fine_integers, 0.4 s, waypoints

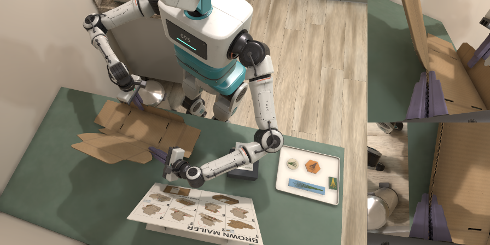R 405 -106 57, 3 13 -99, 95 30 7, 3. L 527 102 86, 11 -91 -40, -79 -32 52, 2. Base. Camera 566 469 1023, -22 -34 -91, -67 74 -11
40471,-10615,5712,-18134,-24950,-1831,251,52735,10215,8645,18674,-8391,6961,237,0,0,0

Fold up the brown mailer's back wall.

37780,-7407,4177,-19786,-24205,-701,0,50612,11492,6404,16940,-12208,9673,44,5,0,2
